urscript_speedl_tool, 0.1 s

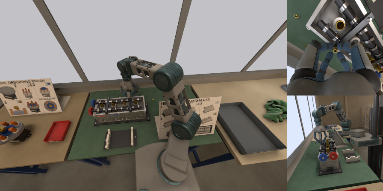R -110 567 505, 0 100 0, -100 0 -9, 24, tips 0 -22 157, 21 0 157, 0 22 157, -22 0 157. Base. Head -6 49. Camera 744, 0 75 66, 100 0 0

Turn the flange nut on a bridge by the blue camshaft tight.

speedl(in_tool([0.000, 0.000, 0.000, -0.01, 0.01, -2.11]), a=5)
rq_move(216)
set_thumb([0.000, 0.000, 0.000])
set_index([0.000, 0.000, 0.000])
set_middle([0.000, 0.000, 0.000])
set_ring([0.000, 0.000, 0.000])
set_base([0.000, 0.000, 0.00])
set_head([0.00, 0.00])
